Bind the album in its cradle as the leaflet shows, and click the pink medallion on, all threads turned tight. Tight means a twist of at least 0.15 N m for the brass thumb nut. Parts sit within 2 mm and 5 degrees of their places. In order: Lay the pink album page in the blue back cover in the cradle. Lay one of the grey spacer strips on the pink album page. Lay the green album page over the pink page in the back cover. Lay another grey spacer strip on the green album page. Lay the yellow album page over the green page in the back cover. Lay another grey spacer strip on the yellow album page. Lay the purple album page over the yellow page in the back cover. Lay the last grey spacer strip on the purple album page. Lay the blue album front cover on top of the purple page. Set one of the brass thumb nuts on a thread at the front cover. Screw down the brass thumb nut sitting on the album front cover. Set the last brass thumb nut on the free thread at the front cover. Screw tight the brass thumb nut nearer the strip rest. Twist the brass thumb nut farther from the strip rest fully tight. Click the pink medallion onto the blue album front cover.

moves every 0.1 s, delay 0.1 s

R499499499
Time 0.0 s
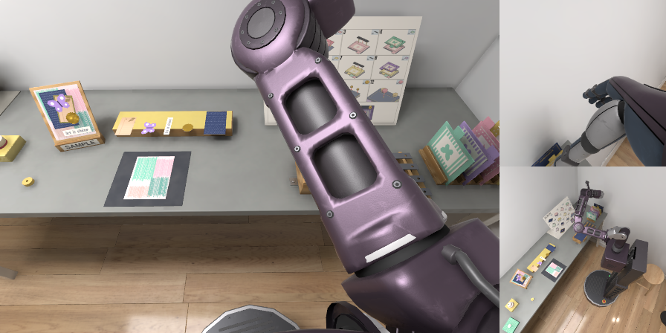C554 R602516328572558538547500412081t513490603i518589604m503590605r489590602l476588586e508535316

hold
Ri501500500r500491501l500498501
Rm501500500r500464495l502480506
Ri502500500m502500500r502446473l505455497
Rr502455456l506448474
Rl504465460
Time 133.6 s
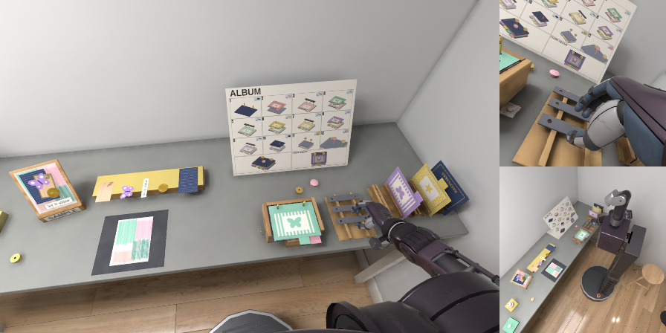C554 R580669326478595520502480598027t512520605i520559606m505559605r492533555l482533550e601593242

R501502507490494484500
R501509504495497492500
R500509500498499497500
hold
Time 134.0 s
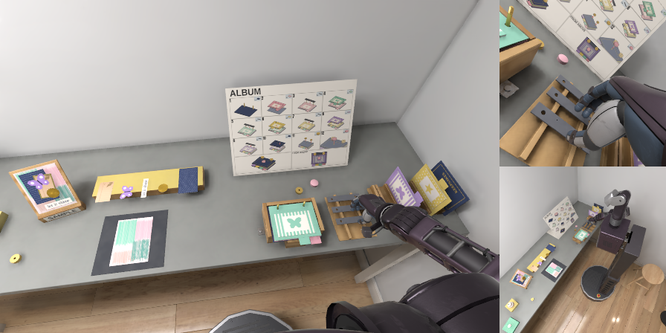C554 R581670328499600505489495599027t512520605i520559606m505559605r492533555l482533550e602591250

hold
hold
hold
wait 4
R498507499
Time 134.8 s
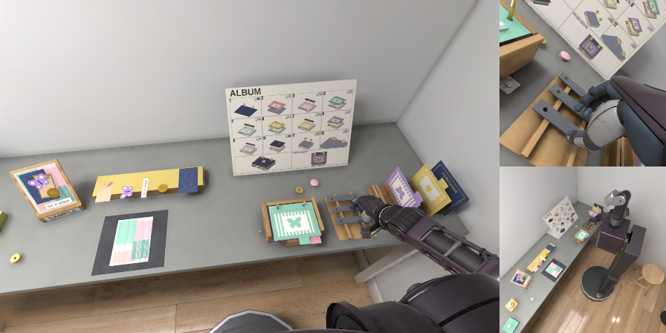C554 R581671328500600505489495599027t512520605i520559606m505559605r492533555l482533550e602592250

R499514499
R499515499
R499512500
R499507500
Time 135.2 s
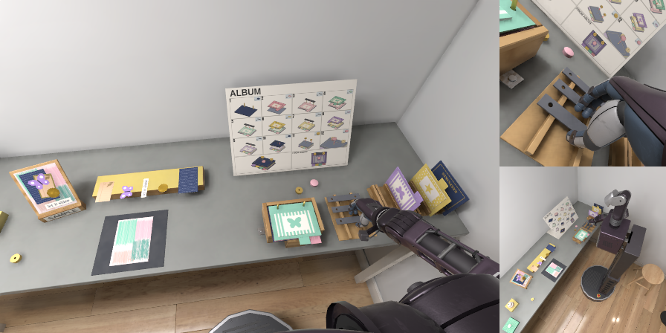C554 R581675328500600504489496599027t512520605i520559606m505559605r492533555l482533550e600594250

hold
hold
Rt500506500i500494500m500496501
hold
Rt500506500i500494500m500495500
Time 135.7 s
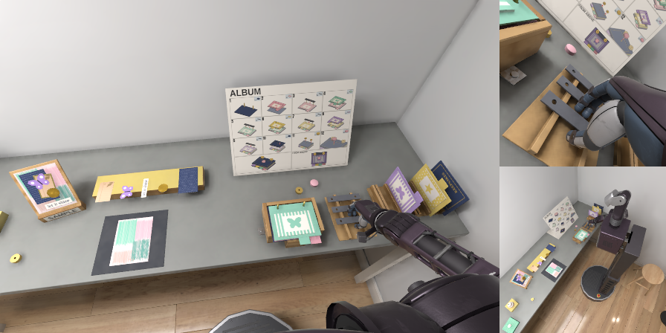C554 R581677328500600505489495599025t512521605i520558606m505558605r492533555l482533550e599595251

Rt500503499i500498499m500498499
Rt501507498i499496499m500497499r500501499l501501499
Ri499497499m500498499r500500498l501500498
Ri499496499m500497499r500500497
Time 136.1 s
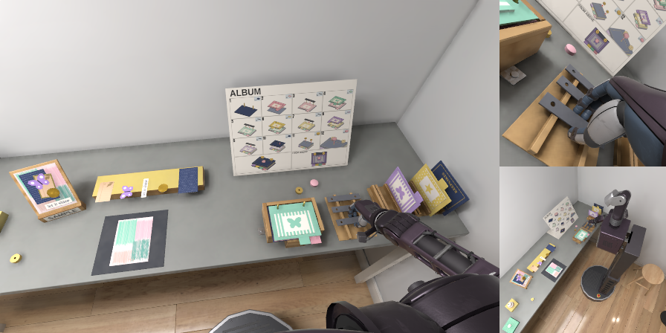C554 R581677328500600505489495599017t512524605i520554605m505555605r492533555l482533550e599595251

Rl500500498
R499499500r500500498l500500498
R499492500
R498484500
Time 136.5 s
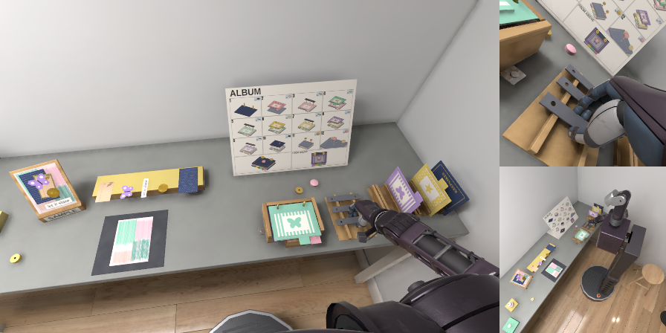C554 R581677328500600505489495599017t512525604i520554605m505555605r492533552l482533547e599595251

R496478501r499501499l500501499
R493474502
R486468505
R477465508
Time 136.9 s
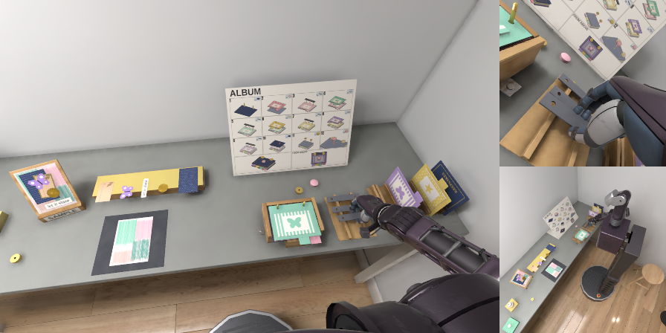C554 R580669328500600505489495599017t512525604i520554605m505555605r492534551l482534546e602591250

R466469509r500501499l500500499
R457477509
R451487508
R449496507
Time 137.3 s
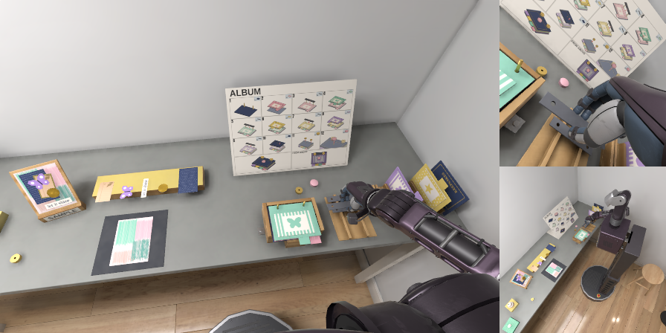C554 R565656332500600505489495599017t512525604i520554605m505555605r491535550l482534545e600595252

R448500506
R447501506e470529515
R450502506e470526515
R455501505
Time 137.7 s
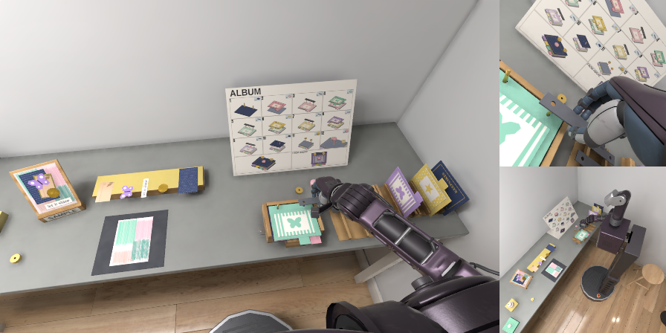C554 R546656334500600504489496599017t512525604i520554605m505555605r491535550l482534545e591605256

R466501503
R477501502500500501500
R489501501
hold
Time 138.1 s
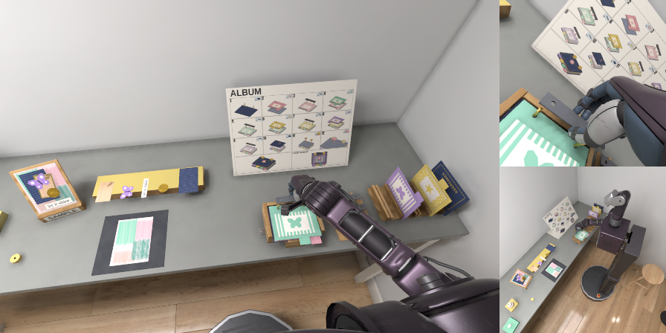C554 R532656336500600504489496599017t512525604i520554605m505555605r491535550l482534545e581612260

hold
R499500499
hold
R499501498
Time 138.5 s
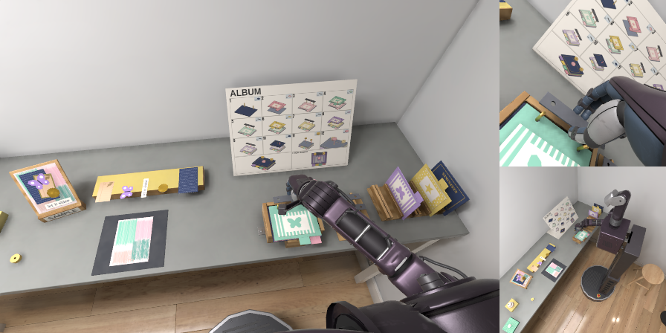C554 R531656336499600504489495599017t512525604i520554605m505555605r491535550l482534545e580613261

R500504496500501500500
R500505494501501501500
R500506494501501501500
R500504496501501501500
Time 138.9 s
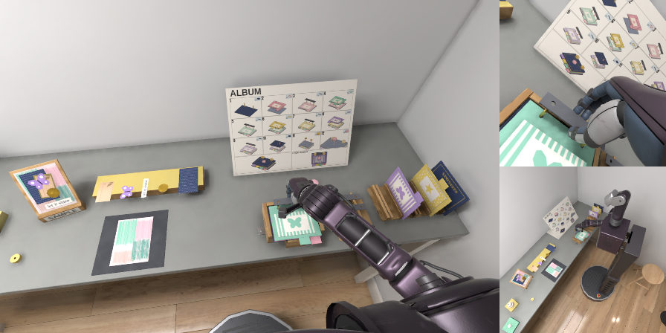C554 R531658335498600505490495599017t512525604i520554605m505555605r491535550l482534545e580613259

R500502498
hold
R499500500
Rt499506498m500498499
R499502500
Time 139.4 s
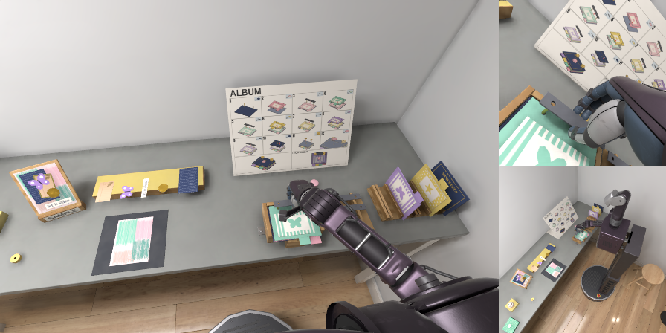C554 R532659334497600506491494599017t512525604i520554605m505555605r491535550l482534545e580614257

R499505500
R498506500
R498504500
R499503500t502506499i500497499
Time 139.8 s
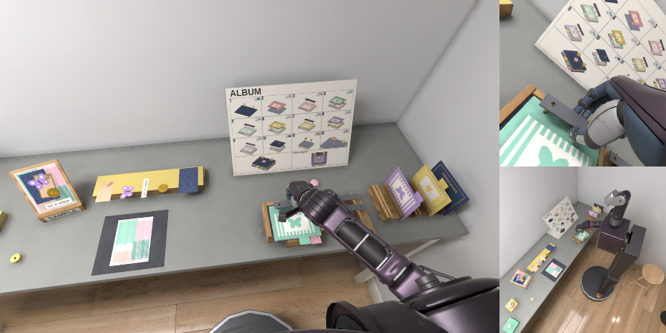C554 R531661334498600506491494599016t511525604i520553605m505555605r491535550l482534545e579614257

R499504500
R499503500m500497499
R500502500
R500501500t500497501i500501501m500499501r500499506l501499505
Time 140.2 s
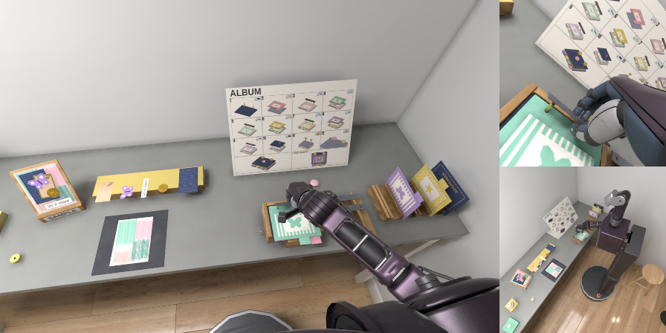C554 R531662334497600506491494599008t513531603i520551604m505552604r491535550l482534545e579614257

R499501500t500499500r500499505
R498503500t500502500i500499500m500499500r500500502l500500502
R498506500t500498501i500500501m500500501r500500502l500500501
R499505499i500500501m501500500l500500501
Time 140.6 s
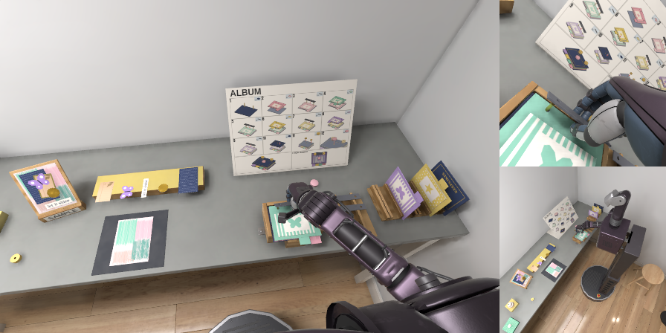C554 R531663334497600506491494599008t513530603i520551605m505551605r492534554l482533548e578614257

R499503499i500501500m500500501
hold
R499500500
hold
